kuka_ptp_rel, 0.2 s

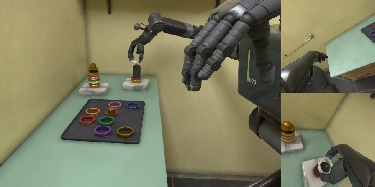R joints 101 93 -79 111 59 -87 75, 429 -552 938, 10 4 -99, 53 -85 2, 51, tips 16 12 124, 24 78 125, 6 78 125, -10 42 59, -22 41 54. L joints 9 116 34 122 105 -75 45, 395 301 1093, 0 0 -100, -100 0 0, 96, tips 15 12 123, 21 -106 124, 4 -106 125, -13 -107 122, -28 -104 102. Torso joints 188. Base. Camera 562 578 1179, -13 -92 -36, -99 13 2

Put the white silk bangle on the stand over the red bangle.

R: PTP_REL {A1 -0.48, A2 1.34, A3 -0.15, A4 -0.23, A5 0.14, A6 1.38, A7 -0.98}
R: GRIP(36.5)
